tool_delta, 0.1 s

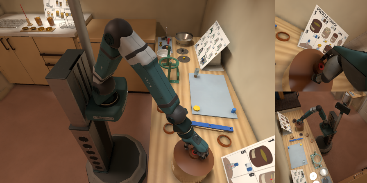R 225 704 322, 0 100 0, 80 0 -60, 36, tips 15 12 124, 15 82 125, 6 43 74. Base. Camera 872, -3 70 71, 100 4 0

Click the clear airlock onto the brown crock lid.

R500500494500500500499t500500500i501501500m500500499 B500500500
